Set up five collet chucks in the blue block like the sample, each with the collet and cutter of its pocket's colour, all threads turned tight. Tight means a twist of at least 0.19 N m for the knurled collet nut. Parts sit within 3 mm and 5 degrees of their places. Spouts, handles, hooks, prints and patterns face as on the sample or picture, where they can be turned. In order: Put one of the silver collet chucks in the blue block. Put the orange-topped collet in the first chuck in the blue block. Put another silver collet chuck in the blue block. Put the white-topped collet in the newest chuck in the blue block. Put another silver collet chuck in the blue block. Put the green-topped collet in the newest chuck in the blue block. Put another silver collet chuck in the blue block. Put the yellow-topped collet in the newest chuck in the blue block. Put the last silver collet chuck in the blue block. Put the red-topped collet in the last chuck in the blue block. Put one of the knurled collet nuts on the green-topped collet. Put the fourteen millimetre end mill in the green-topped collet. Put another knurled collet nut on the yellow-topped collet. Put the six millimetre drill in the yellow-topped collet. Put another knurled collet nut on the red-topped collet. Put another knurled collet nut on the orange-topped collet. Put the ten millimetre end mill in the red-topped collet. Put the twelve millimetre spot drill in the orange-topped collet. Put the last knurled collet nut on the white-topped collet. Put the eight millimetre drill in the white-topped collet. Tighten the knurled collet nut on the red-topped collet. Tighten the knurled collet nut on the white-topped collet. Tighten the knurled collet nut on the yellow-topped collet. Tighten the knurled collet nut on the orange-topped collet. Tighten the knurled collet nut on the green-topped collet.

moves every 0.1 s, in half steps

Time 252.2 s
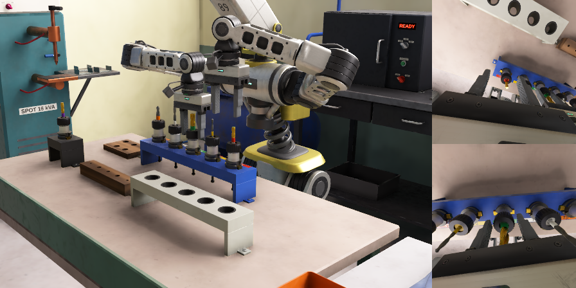C516 R482605639500600500416500555054e432553691 L507577590500600500422500562058e572544568

R500500500500398500500
R500500500500414502500
R500500500500434502460
R500500500500460500460
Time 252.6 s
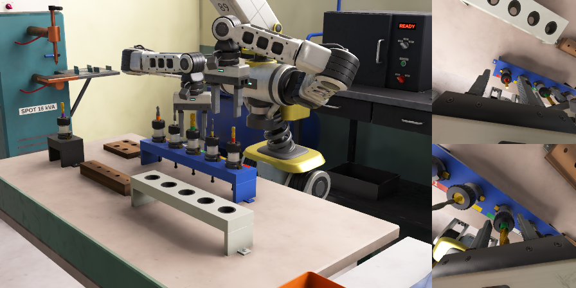C516 R482605639500600500400500495046e432556691 L507577590500600500422500562058e572544568

R500500500500482500460
R500500500500494500490
R500500500500498500490
R502500500500500498490
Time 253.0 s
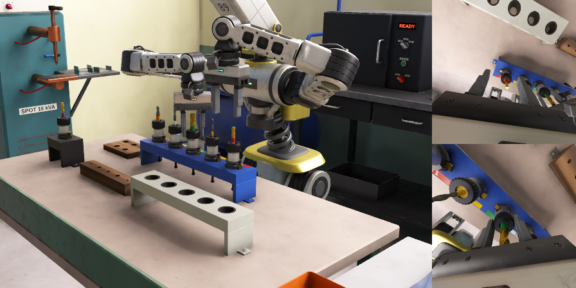C516 R482605639500600500401500486041e432557691 L506577590500600500422500562058e572544568

hold
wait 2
R500500500500524500500
R500500500500552500500
R502500500500578498500e503482503
